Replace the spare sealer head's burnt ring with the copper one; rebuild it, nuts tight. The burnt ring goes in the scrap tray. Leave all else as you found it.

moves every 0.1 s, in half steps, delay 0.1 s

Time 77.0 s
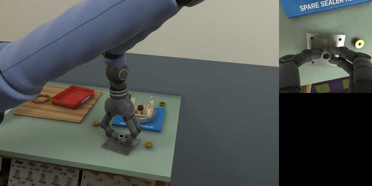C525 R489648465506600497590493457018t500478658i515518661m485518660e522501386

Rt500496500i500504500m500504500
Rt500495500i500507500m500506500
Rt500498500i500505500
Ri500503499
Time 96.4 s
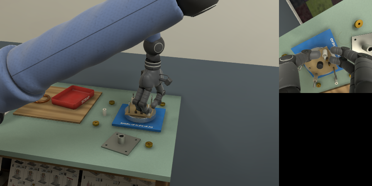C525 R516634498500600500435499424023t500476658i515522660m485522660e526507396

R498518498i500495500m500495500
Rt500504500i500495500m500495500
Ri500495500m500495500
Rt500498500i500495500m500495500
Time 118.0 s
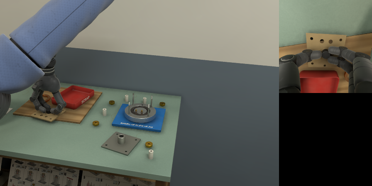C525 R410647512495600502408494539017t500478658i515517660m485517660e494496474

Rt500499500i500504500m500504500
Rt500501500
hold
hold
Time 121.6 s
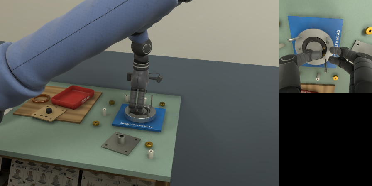C525 R505636502500600500480500402018t500479658i515520660m485519660e523502404

R500526498m500495500
R500516498t500505500i500495500m500495500
Rt500503500i500495500m500495500
Rt500503500i500495500m500495500
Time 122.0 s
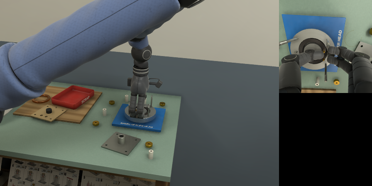C525 R505641502500600500480500402008t500484658i515515660m485515660e524505406

R498500498t500503500i500495500m500495500
Rt500504500i500494500m500495500
Rt500499500i500499500m500499500
Rt500503498i500497498m500497498
Rt500508494i500494495m500494495
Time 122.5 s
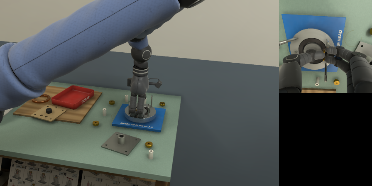C525 R505641502500600500480500402001t500486659i515510661m485510661e525505406

Rt500511493i500492495m500492495
Ri500492495
Rt500509495i500491496m500492497
R498490500t500509495m500492496
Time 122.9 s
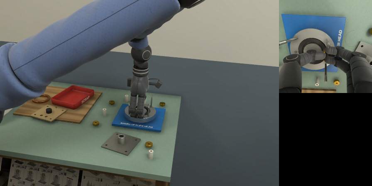C525 R505642502500600500480500402000t500489657i515508659m485508659e525505406

R498478498
R498460498t500510495m500492496
R500442498
R500428498
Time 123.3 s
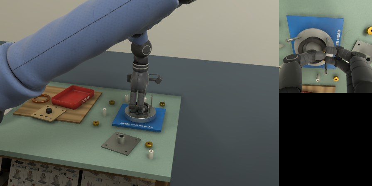C525 R505635502500600500480500402000t500489657i515508660m485508659e523503405

R498424498
R498438500
R496460501
R485480505
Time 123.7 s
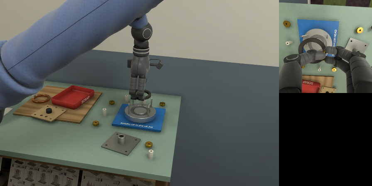C525 R505621502500600501480501402000t500489658i515508660m485508659e518495400

R470494512498502500500
R446500527498504500500
R424502538500506500500
R409500545500508500500e499504567
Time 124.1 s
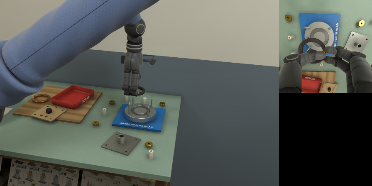C525 R496619507500600500478500402000t500489658i515508660m485508659e518494404

R400500548500508500500e493500577
R396500551500506502500e488500584
R396500553502506502500e484498585
R396500553502508502500e474492587
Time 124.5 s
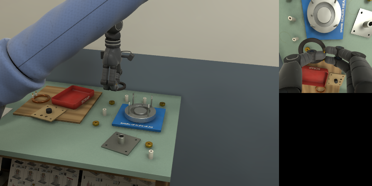C525 R475619518501600499473499404000t500489658i515508660m485508659e516494421

R396500551502508502500
R394502552500508502500
R396508551500508502500
R402524550503508504500
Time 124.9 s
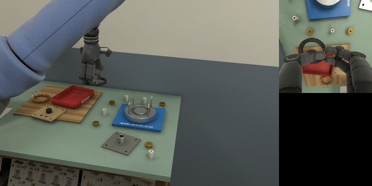C525 R453620529501600499467499406000t500489658i515508660m485508659e507490442

R409540545503506504500
R418552541503506504500
R429558534502506502500
R450548524
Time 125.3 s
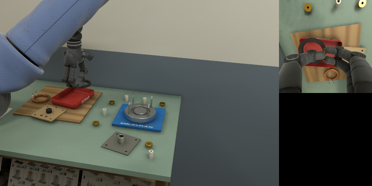C525 R434629539501600499462500407000t500489658i515508660m485508659e495489462

R468532514502502502500
R485514507
hold
hold
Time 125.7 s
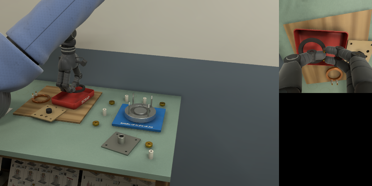C525 R428635542501600499461500408000t500489658i515508660m485508659e490491473

hold
R495514497500500500500
R493528495498498498500e507528525
R495542497e518548531
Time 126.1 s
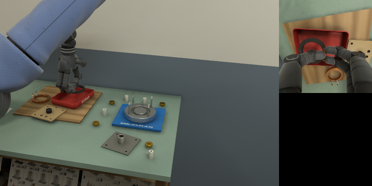C525 R428637542501600499461499408000t500489658i515508660m485508659e490492473

R499546496e518544527
R499536496500500500500e508528519
R497520496
R498510498
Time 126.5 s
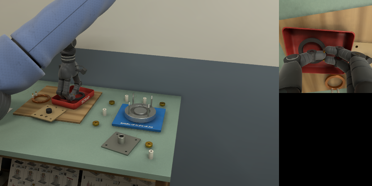C525 R427646542501600498462498408000t500489658i515508660m485508659e492499479

hold
hold
R500500498
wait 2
R498500498
hold
R500500498
hold
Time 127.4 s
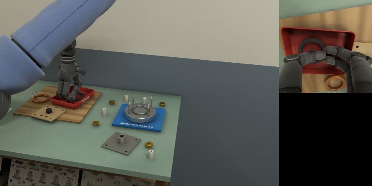C525 R427646542501600498462499408000t500489657i515508660m485508659e492500479

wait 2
Rt500508495i500493496m500493496
Rt500501498i500500498m500500499
Rt500493501i500508500m500508501
Rt500491502i500511501m500511501
Rt500491502i500510501m500511501
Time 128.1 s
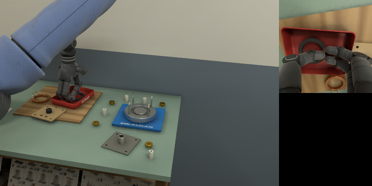C525 R428646542501600498462499408004t500486658i515512659m485512659e493500479

Ri500505500m500505500
Rt500498500
hold
R498492498
R498478498
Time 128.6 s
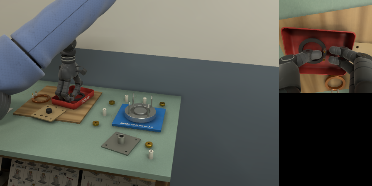C525 R428646542501600498462499408018t500479659i515519660m485519660e493500479

R498464498
R500454498
R498458498500502500500
R492476500500508500500
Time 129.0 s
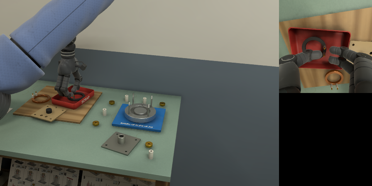C525 R427639542501600498462499408018t500479659i515519660m485519660e493497475

R480492502500518500500
R464498505500532500500
R448500506500548500500
R438500508500560500500
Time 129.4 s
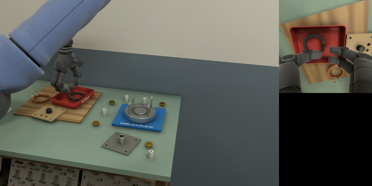C525 R423636543500600498449499414018t500479659i515519660m485519660e491495476

R431500510500566500500e474512542
R429500510500568502500e489538547
R429502510502570502500e485538548
R429502510502570500500e470518545
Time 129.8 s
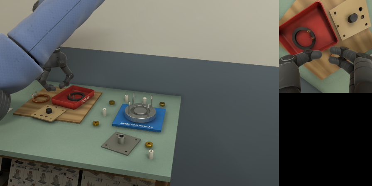C525 R409635545500600498415499447018t500479659i515519660m485519660e485498485

R427498510502570500500
R429500510500568502500e461510540
R435502511500562502500e480534543
R447504509500554502500e485540540
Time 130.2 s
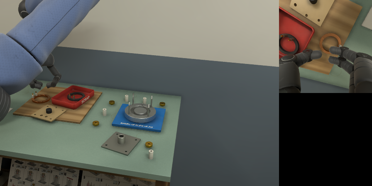C525 R394636548500600500400500497018t500479659i515519660m485519660e476500495

R460508504500540500500e483524530
R472514502502526500500
R484516499502514500500
hold
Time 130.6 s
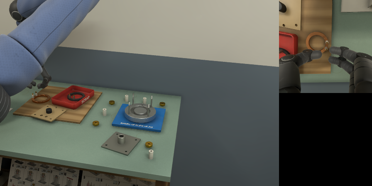C525 R385637550501600500404501528018t500479659i515519660m485519660e472506502

R498500498500500502500
hold
hold
R496510489500502500500
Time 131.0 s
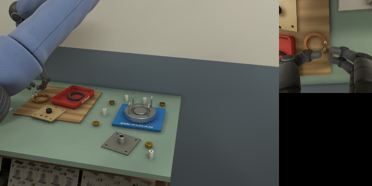C525 R384638550500600500405500530018t500479659i515519660m485519660e471506503

R492522479500504500500
R493532483
R495534493t500505499i500496500m500496500
R498528498t500506499m500495500
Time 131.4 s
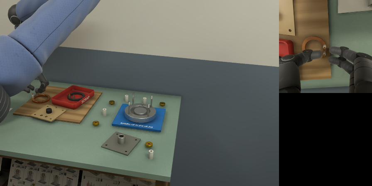C525 R383642547500600500405500532018t500479659i515519660m485519660e471508504

R500518498t500505500i500496500
Rt500503500i500495500m500495500
Rt500503500m500495500
Rt500503500i500495500m500495500
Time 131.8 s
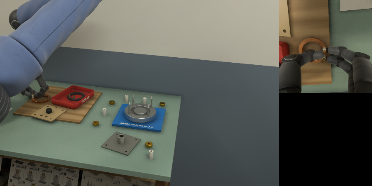C525 R383647547500600500405500532007t500485658i515514660m485514660e470510506

Rt500504500i500495500m500495500
Rt500499500i500495500m500499500
Rt500501499i500499499m500499499
Rt500506496i500497497m500495497
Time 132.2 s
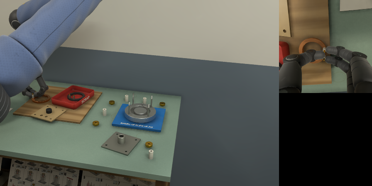C525 R383647547500600500405500532001t500487659i515510660m485510660e470510506

Rt500511493i500494495m500492495
Rt500508495i500496497m500494496
Rt500507496i500495498m500494497
R500486498t500506497
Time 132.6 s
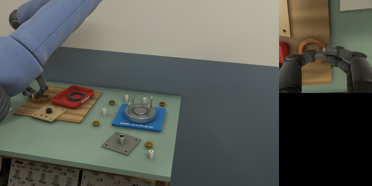C525 R383647547500600500405500532000t500489657i515509658m485509659e470510506

R500468498
R498442498e508476480
R499422496t500507496i500495498m500493497e511468471
R509414494500496498500t500508495i500494497m500492496e515462462
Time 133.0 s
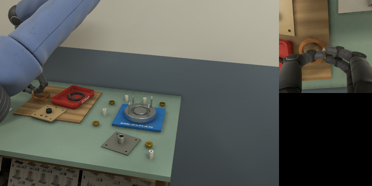C525 R383640547500600500405500532000t500489657i515508659m485509659e472507503

R520418490500492498500t500509495i500493497m500491496
R543434481500482500500t500510494i500493496
R566452473500472498500i500493496
R587474466500464498500m500491495
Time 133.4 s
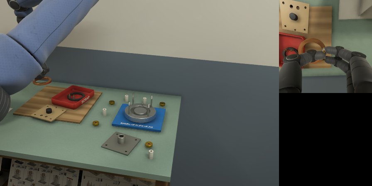C525 R388623545500600501403499525000t500489657i515508659m485508659e478499493

R600490462500460498500e586520432
R608498460500458498500e592534429
R608500458500456498500
R606500459500456498500
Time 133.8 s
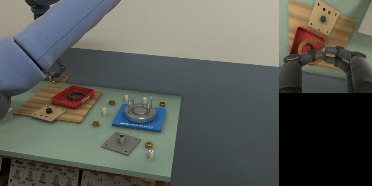C525 R409619537499600501400499496000t500489657i515508659m485508659e497503477

R608500456499456496500
R608500458499456496500e579556425
R604500459499458496500e575566428
R587502466499466496500
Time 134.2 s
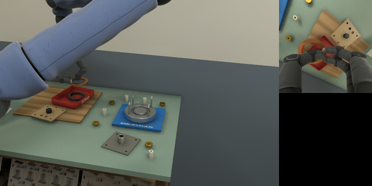C525 R433619529499600501407499464000t500489657i515508659m485508659e516514459

R566500473499472496500
R557500479499476496500e526522458
R557500479499478496500e519502451
R557498477499478496500e514494448
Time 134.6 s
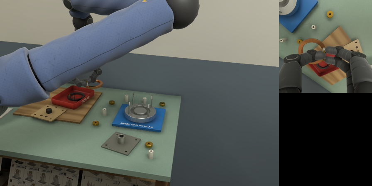C525 R449620523498600500418499443000t500489657i515508659m485508659e527525447

R557498477499478496500e514494446
R557500477499478496500e513490444
R557500477500476498500e509486443
R557500477502476498500e502474440
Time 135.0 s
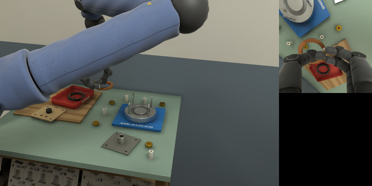C525 R462620518499600500428499430000t500489657i515508659m485508659e530525435

R557498477502476498500e492456438
R557498477500476498500e483438436
R566498473500474498500e476434431
R581498468502468498500e485456425
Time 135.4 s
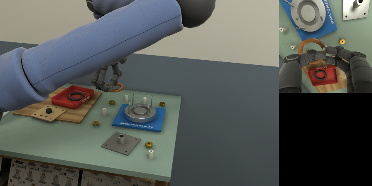C525 R474620513499600500443499418000t500489657i515508659m485508659e529517421

R589498466502464498500e495478424
R591500466502464500500e496486429
R585498467500466498500e490476439
R568498470500472498500e475456456
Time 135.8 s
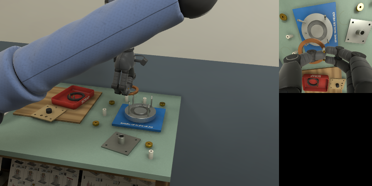C525 R493620506499600500465500406000t500489657i515508659m485508659e527510405

R547502480500480498500e471450475
R526506489502488498500e482472489
R513520493
R504544497
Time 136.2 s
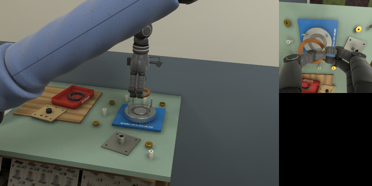C525 R505620502499600500481500402000t500489657i515508659m485508659e523502398

R498560498500500498500
R496566501
R498556498
R498540498
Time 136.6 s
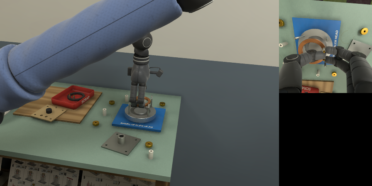C525 R505632502500600500481500402000t500489657i515508659m485508659e526507402

R498522498
hold
hold
hold
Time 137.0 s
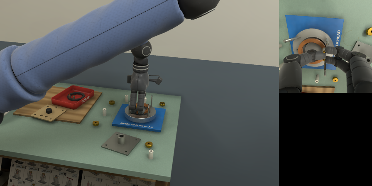C525 R505638502500600500481500402000t500489657i515508659m485508659e528510403

hold
R500500498498502500500
R498500498494508499500
R496502499491512498500
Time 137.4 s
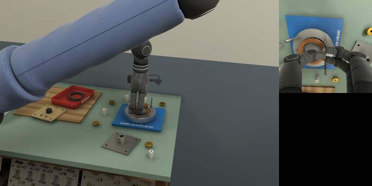C525 R505638502500600499480499402000t500489657i515508659m485508659e528510404

R496506499
R498510498
R500510498
R500510498
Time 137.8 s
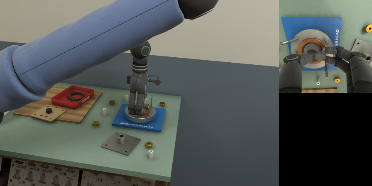C525 R505639502501600495476496403000t500489657i515508659m485508659e528511408

R500512498
R498512498
hold
hold
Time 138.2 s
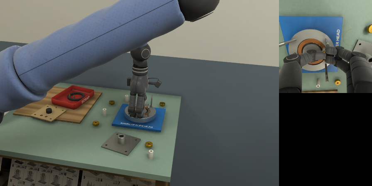C525 R505642502501600495476496403000t500489657i515508659m485508659e528512408

Rt500510494i500492496
Rt500508495i500494497m500493496
Rt500500498i500502499m500501498
Rt500493501i500509501m500508500
Rt500491502i500511501m500510501
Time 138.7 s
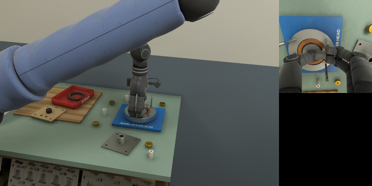C525 R505642502501600495476496403000t500489657i515508659m485509659e529512408

Rt500491502m500510502
Rt500495501m500505501
Rm500501500
hold
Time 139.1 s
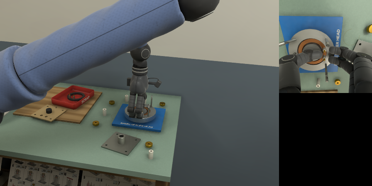C525 R505641502501600495476496403017t500480658i515519660m485519660e528512408

R500492498
R500478498
R498462498
R498450498m500501500
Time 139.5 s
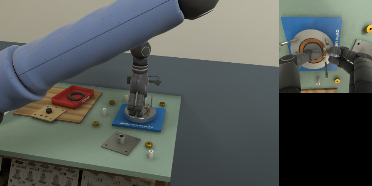C525 R505638502501600495476496403018t500479659i515519660m485519660e528511407

R492456500498502500500t500496500i500505500m500505500
R484472501498508500500
R464490505500518500500
R440496508500532500500e490484522
